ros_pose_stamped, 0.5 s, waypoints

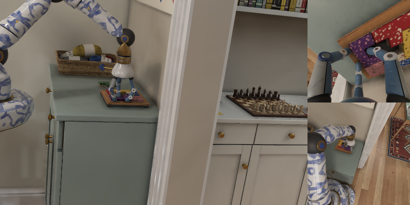R 532 -171 37, 2 1 -100, 98 18 2, 44, tips 0 -30 146, 27 16 147, -25 14 146. Base. Camera -399 -1575 541, 59 75 -29, 80 -59 12
pose: {position: {x: 0.5319, y: -0.1709, z: 0.0375}, orientation: {x: 0.639, y: 0.769, z: 0.011, w: 0.005}}
gripper: {position: 0.0443}
thumb: {thumb_x: 0.0000, thumb_y: -0.0301, thumb_z: 0.1463}
index: {index_x: 0.0270, index_y: 0.0158, index_z: 0.1469}
middle: {middle_x: -0.0255, middle_y: 0.0140, middle_z: 0.1464}
base: {forward: 0.0000, left: 0.0000, turn_left: 0.000}

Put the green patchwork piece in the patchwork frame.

pose: {position: {x: 0.5321, y: -0.1708, z: 0.0467}, orientation: {x: 0.639, y: 0.769, z: 0.012, w: 0.005}}
gripper: {position: 0.0486}
thumb: {thumb_x: 0.0000, thumb_y: -0.0316, thumb_z: 0.1462}
index: {index_x: 0.0274, index_y: 0.0162, index_z: 0.1469}
middle: {middle_x: -0.0275, middle_y: 0.0157, middle_z: 0.1464}
base: {forward: 0.0001, left: 0.0002, turn_left: 0.000}
